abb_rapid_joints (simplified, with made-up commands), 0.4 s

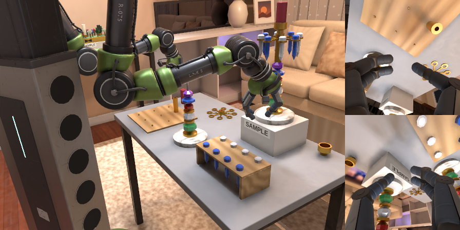R joints 49 -21 126 5 -62 -158, 339 -439 179, 31 14 -94, -42 91 0, 31, tips 0 -24 146, 12 24 147, -12 24 147. L joints -24 15 88 -7 -70 -155, 554 -2 150, -14 -11 -98, 99 -4 -14, 32, tips 0 25 129, 12 -24 131, -12 -24 131. Torso joints 678. Base. Camera -498 -659 538, 77 51 -39, 52 -85 -7
T_ROB_R: MoveAbsJ [49.4,-20.5,126.4,5.1,-62.2,-157.8], v10, fine, tool0;
T_ROB_R: g_MoveTo 31.0;
T_ROB_R: Set_thumb [0.0,-24.5,145.7];
T_ROB_R: Set_index [11.5,23.6,146.6];
T_ROB_R: Set_middle [-11.5,23.6,146.6];
T_ROB_L: MoveAbsJ [-24.1,14.8,87.6,-6.9,-70.3,-155.0], v10, fine, tool0;
T_ROB_L: g_MoveTo 31.6;
T_ROB_L: Set_thumb [0.0,24.7,129.2];
T_ROB_L: Set_index [11.5,-24.1,130.6];
T_ROB_L: Set_middle [-11.5,-23.8,130.8];
Set_torso [678.1];
Set_base [0.0,0.0,0.0];

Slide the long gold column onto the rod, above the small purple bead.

T_ROB_R: MoveAbsJ [49.6,-20.6,126.4,5.3,-62.1,-157.9], v10, fine, tool0;
T_ROB_R: g_MoveTo 31.4;
T_ROB_R: Set_thumb [0.0,-24.8,145.8];
T_ROB_R: Set_index [11.5,23.9,146.5];
T_ROB_R: Set_middle [-11.5,23.9,146.5];
T_ROB_L: MoveAbsJ [-19.0,24.0,65.2,-11.3,-59.7,-157.3], v300, fine, tool0;
T_ROB_L: g_MoveTo 32.3;
T_ROB_L: Set_thumb [0.0,25.3,129.4];
T_ROB_L: Set_index [11.5,-24.1,130.8];
T_ROB_L: Set_middle [-11.5,-24.3,131.0];
Set_base [0.2,0.1,0.0];
